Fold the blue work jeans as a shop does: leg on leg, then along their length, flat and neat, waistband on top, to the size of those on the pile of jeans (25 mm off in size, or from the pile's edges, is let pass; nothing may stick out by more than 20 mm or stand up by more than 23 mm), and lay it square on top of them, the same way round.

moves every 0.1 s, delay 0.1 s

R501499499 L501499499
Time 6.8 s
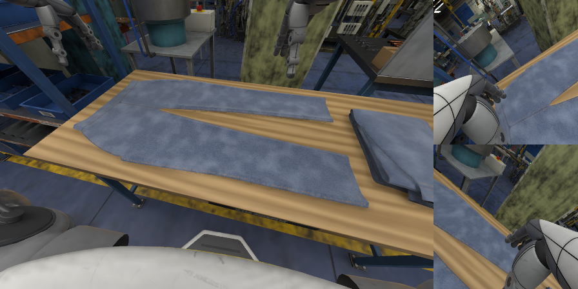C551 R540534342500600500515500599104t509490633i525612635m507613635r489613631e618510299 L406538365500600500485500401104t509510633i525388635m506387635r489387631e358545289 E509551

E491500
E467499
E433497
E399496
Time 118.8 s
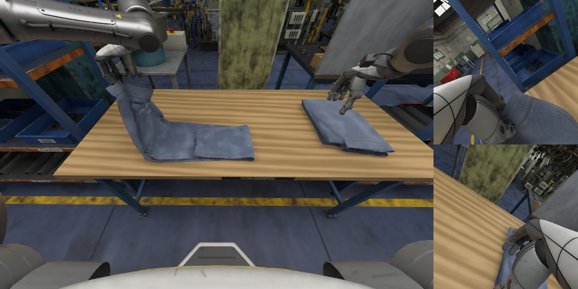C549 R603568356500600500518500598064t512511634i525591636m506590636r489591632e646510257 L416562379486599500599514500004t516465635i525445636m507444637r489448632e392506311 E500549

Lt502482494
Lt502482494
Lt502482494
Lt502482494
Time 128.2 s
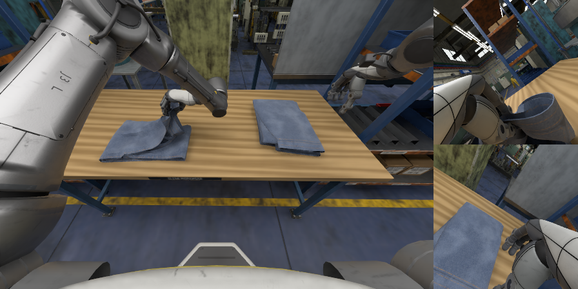C549 R603568356500600500518500598064t512511634i525591636m506590636r489591632e645510257 L449594379443582499582557500003t516464635i525445636m507444637r489448632e454511328 E500549

L502505495490500499500t502482494e508508502
L502507494488500498500t502482494e503510503
L502508494487500498500t502482494
L503508494487500498500t502482494
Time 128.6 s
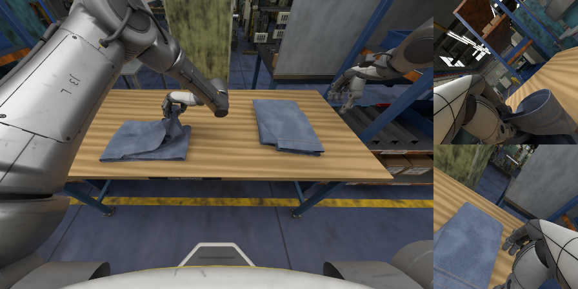C549 R602569356500600500518500598064t512511634i525591636m506590636r489591632e645510257 L450597377444582487583555492003t516464635i525445636m507444637r489448632e457513328 E500549

L503509494487499498500t502482494
L503508494488499498500t502482494
L503509496490499498500t502482494
L503510499495500498500t502482494
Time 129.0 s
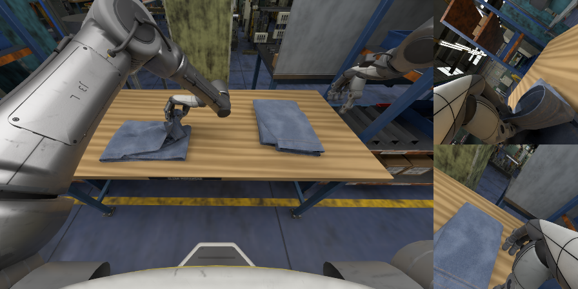C549 R602568356500600500518500598064t512511634i525591636m506590636r489591632e645510257 L452601374446579472584551483003t516464635i525445636m507444636r489448632e457517330 E500549

L503511501499500497500t502482494
L504512502t502482494
L504511503501499498500t502482494
L503510504503499498500t502482495
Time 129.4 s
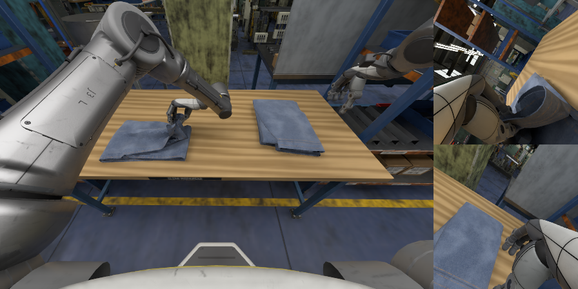C549 R602568356500600500518500598064t512511634i525591636m506590636r489591632e645510257 L454606375449580468586548481003t516464635i525445636m507444636r489448632e458522331 E500549

L502509506506499498500t502482495
L503508507509500498500t502482494
L503508507511500498500t502482494i498510496m499508497
L502507506510500498500t502482494
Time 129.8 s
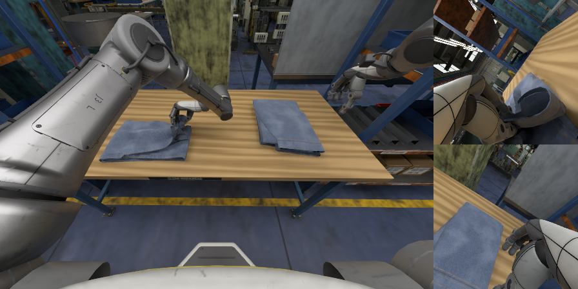C549 R602568356500600500518500598064t512511634i525591636m506590636r489591632e645510257 L456610378451583473587547485003t516464635i525445636m507444636r489448632e459526332 E500549

L501505505508500498500t502482494
L501503503506500498500t502482494
L501502501504500499500t502482494
L500501500t502481494
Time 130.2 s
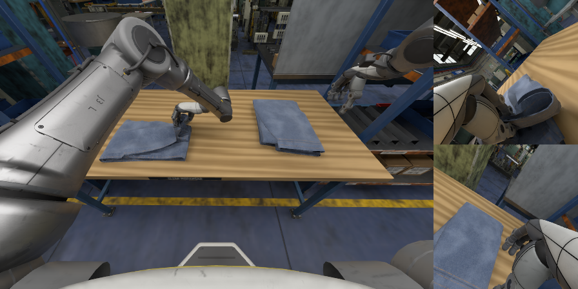C549 R602568356500600500518500598064t512511634i525591636m506590636r489591632e645510257 L457613381453587483588546491003t516464635i526446636m507445637r489448632e459526332 E500549

Lt502481494
Lt502481494
Lt502481494
Lt502481494
Lt502481494
L499499499501500499500t502481494
L500500498503500498500t502481494
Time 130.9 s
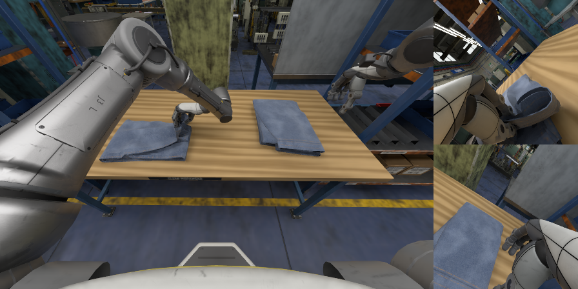C549 R602568356500600500518500598064t512511634i525591636m506590636r489591632e645510257 L457614381453587485588546492003t516464635i526446636m507445637r489448631e459526332 E500549

L500501497504500498500t502481494
L500502496505500497500t502481494
L500503496506499496500t502481494e499495499
L500504496507499495500t502481494
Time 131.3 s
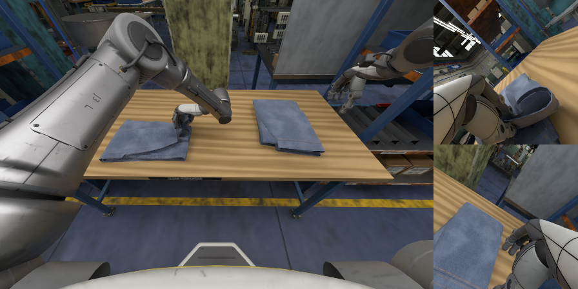C549 R602568356500600500518500598064t512511634i525591636m506590636r489591632e645510257 L457614380455589489589544494003t516464635i526446636m507445637r489448631e458525332 E500549

L501504496507500495500t502481494
L501503495506500496500t502481494
L500502496505499497500t502481494
L500501497504499498500t502481494
